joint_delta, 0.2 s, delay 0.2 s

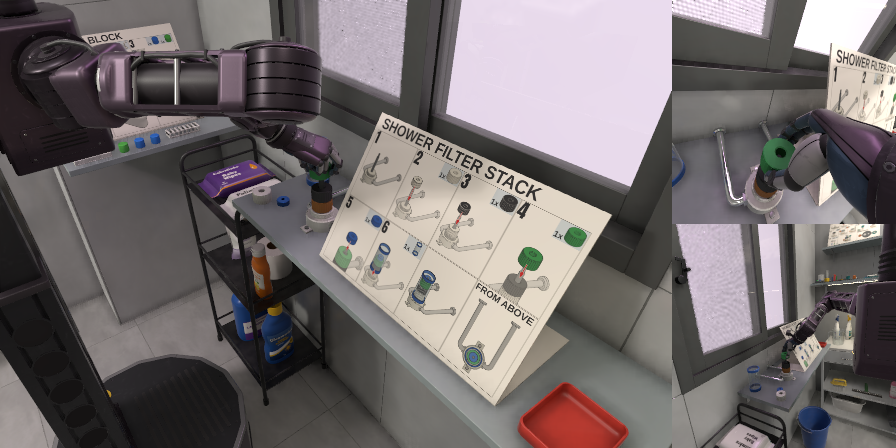R joints 104 57 -130 137 30 -81 151, 455 -207 138, 34 24 -91, 66 -75 5, 37, tips 12 13 104, 20 63 106, 5 63 105, -8 34 50, -18 33 45. Torso joints 727. Base. Camera -27 -880 587, 50 64 -58, 79 -61 -1

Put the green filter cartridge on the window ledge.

R564348463484575504600485t502517497i499491498m500492498r500501498l500502498 B500500500
